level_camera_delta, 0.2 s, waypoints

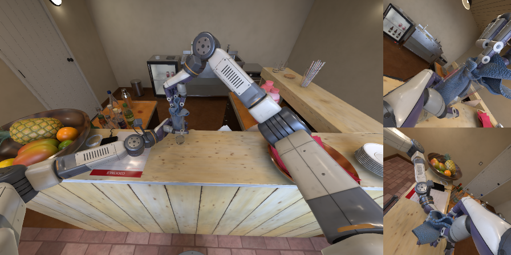R -64 271 426, -2 99 -10, -99 0 17, 7, tips 15 27 125, 16 53 126, 6 45 63, -10 43 56, -22 42 50. L -29 381 435, 100 7 6, 6 0 -100, 33, tips 15 -6 126, 20 -57 125, 4 -50 124, -12 -56 121, -28 -73 110. Base. Head 2 42. Camera 1583, 0 67 74, 100 0 0

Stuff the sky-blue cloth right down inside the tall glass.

R500509502497500500494t503529490i505475488m500500500r500499500l501499500 L500500499500500500485t499492500i500510496m500500500r500501500l500500500 B500500500
